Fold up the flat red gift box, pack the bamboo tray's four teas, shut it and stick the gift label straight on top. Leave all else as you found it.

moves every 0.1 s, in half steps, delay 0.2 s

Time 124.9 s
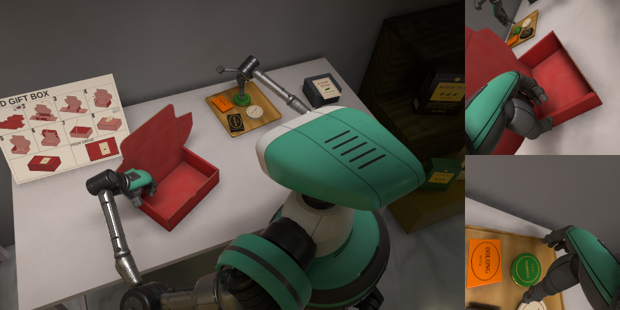C552 R512772554500600500497500600092t515493625i521600626m504600625r488601622l472599605e576736471 L437763416500600500443500418027t514475624i521432625m504431626r487431622l473430609e454736326

R500502500
R500520502
R502540502
R502556502
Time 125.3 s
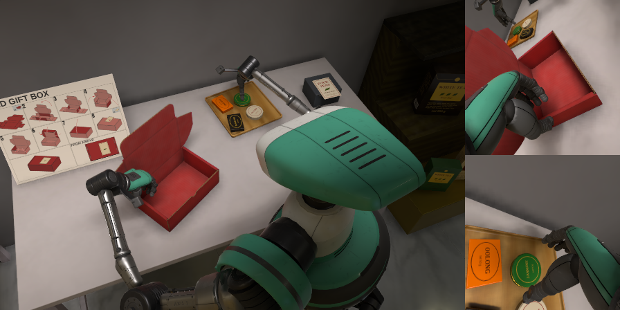C552 R512773555500600501497499600092t515493625i521600626m504600625r488601622l472599605e575736471 L437763416500600500443500418027t514475624i521432625m504431626r487431622l473430609e454736326

R500556502
R500548502
R502536500
R502520498
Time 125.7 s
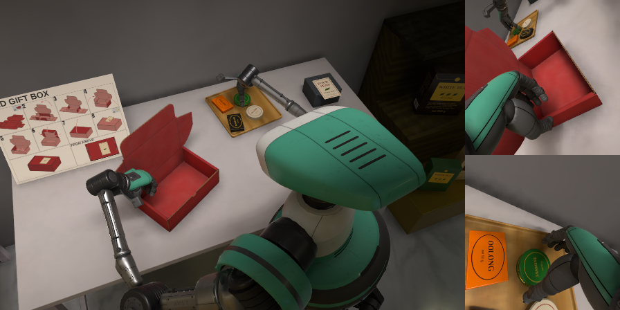C552 R512784555500600500497500600092t515493625i521600626m504600625r488601622l472599605e574738469 L437763416500600500443500418027t514475624i521432625m504431626r487431622l473430609e454736326

hold
hold
Rt500502500i500498500m500497500r500498500l500497501
Rt500504500i500496500m500495500r500496500l500495502
Rm500494500r500496500l500495502
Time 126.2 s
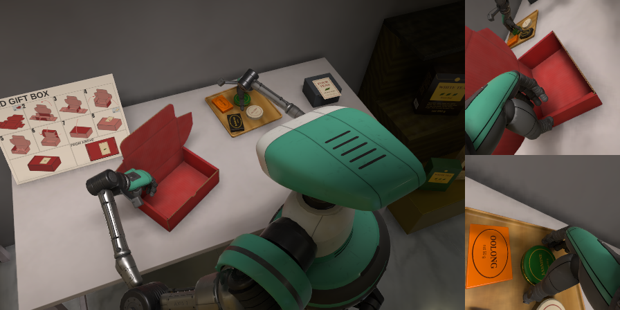C552 R512787555500600501497499600092t515493625i521600626m504600625r488601622l472599605e574739469 L437763416500600500443500418027t514475624i521432625m504431626r487431622l473430609e454736326

Rt500503499i500497499m500495500r500496500l499494502
Rt500503499i500497499m500495500r500496500l499495501
Rt500504500i500496500m500495500r500496500l499497500
Rt500506500i500494500m500495500r500496500l499500499
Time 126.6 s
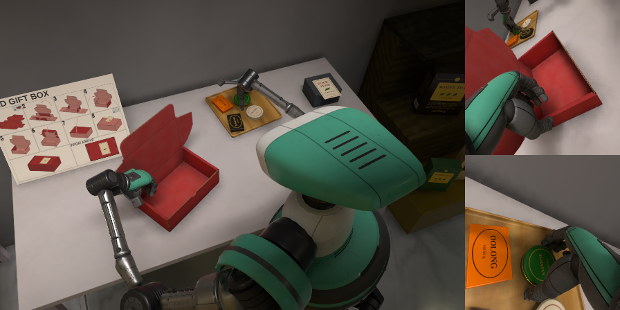C552 R512787555500600501497499600081t515498624i521595625m504594625r488596622l473587610e574739469 L437763416500600500443500418027t514475624i521432625m504431626r487431622l473430609e454736326

Rt500507500i500494500m500495500r500496500l499502498
Ri500495500m500495500r500496500l499503498
R500500500t500506500i500494500m500495500r500496500
Rt500501500m500500501r500495500l500497499
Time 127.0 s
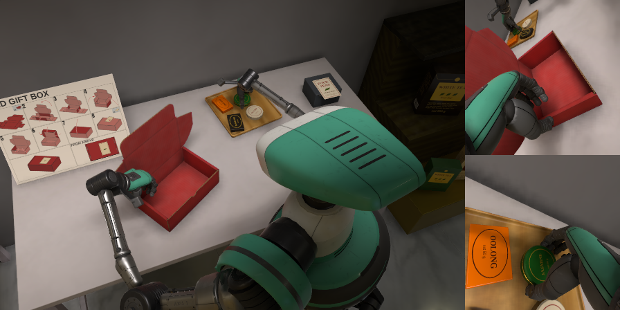C552 R512787555500600501497499600068t515505624i521588625m504587625r488591622l473584610e574739469 L437763416500600500443500418027t514475624i521432625m504431626r487431622l473430609e454736326

Rt500504500i500499500m500499500r500493500l500498500
Rt500510500i500497500
Rt500514500i500495500m500497499l500501500
Ri500494500
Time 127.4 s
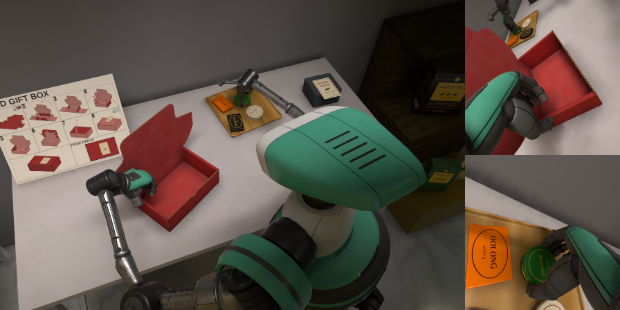C552 R512787555500600501497499600066t515505624i521587625m504587625r488584622l473583609e574739469 L437763416500600500443500418027t514475624i521432625m504431626r487431622l473430609e454736326

Rt501513500i500492500m500495500r500498500l500499500
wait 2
R500466500
R498434494500498500500
R494416468500490500500
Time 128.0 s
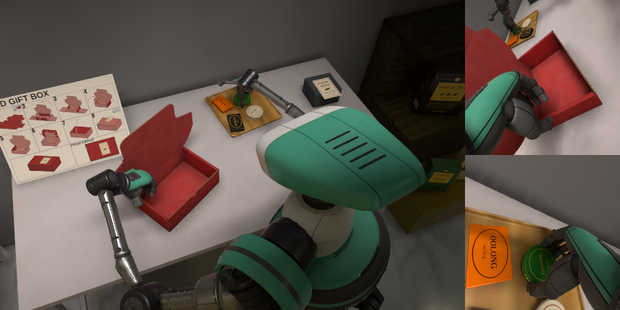C552 R512787555500600500497500600065t515507624i521587625m504587626r488580622l473582609e574739469 L437763416500600500443500418027t514475624i521432625m504431626r487431622l473430609e454736326

R490426435500480500500e548506503
R486442407500472500500e560512496
R483460393498466500500
R481470387498464500500
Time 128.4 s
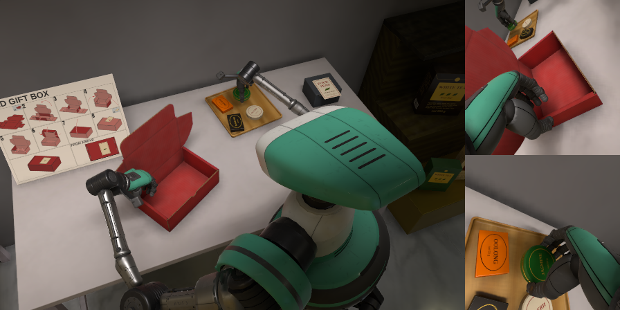C552 R511772546500600501488499599065t515507624i521587625m504587626r488580622l473582609e583739469 L437763416500600500443500418027t514475624i521432625m504431626r487431622l473430609e454736326

R481472385498464500500
R481470385498464500500
R481470385498464500500
R481470385498464498500
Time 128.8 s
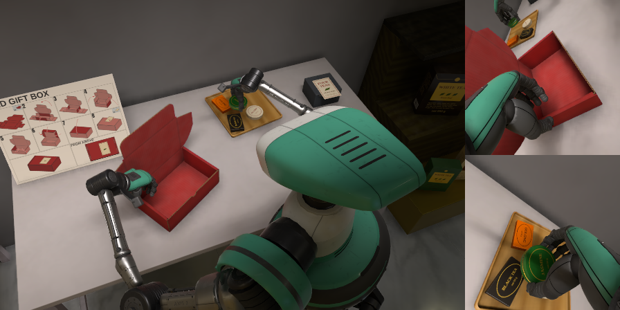C552 R507765524500600501464499593065t515507624i521587625m504587626r488580622l473582609e593742466 L437763416500600500443500418027t514475624i521432625m504431626r487431622l473430609e454736326

R481470385498464498500
R477474385498464500500
R469478388498462500500
R455486395498460500500
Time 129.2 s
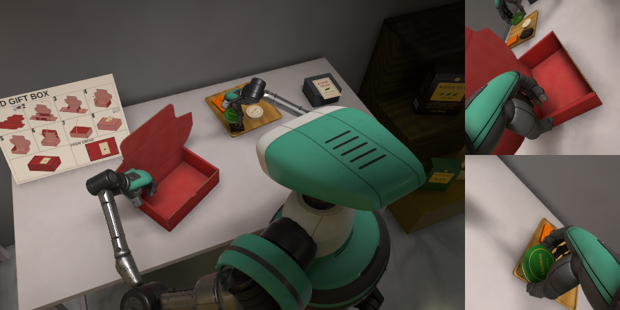C552 R503759501500600502442499582065t515507624i521587625m504587626r488580622l473582609e596743465 L437763416500600500443500418027t514475624i521432625m504431626r487431622l473430609e454736326

R442494404498460500500
R432502410498460500500
R428504414498458500500
R426506415498458500500
